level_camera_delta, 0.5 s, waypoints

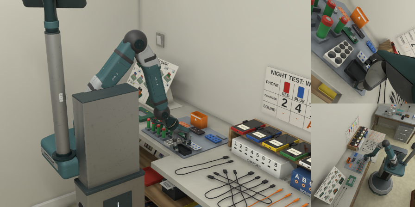R 135 935 1722, 9 99 -13, 82 0 57, 35, tips 15 13 124, 15 81 125, 6 44 74. Base. Camera 960, 0 38 93, 100 0 0

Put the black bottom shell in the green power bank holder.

R500505500500500500501t500500500i500499500m500500500 B500500500
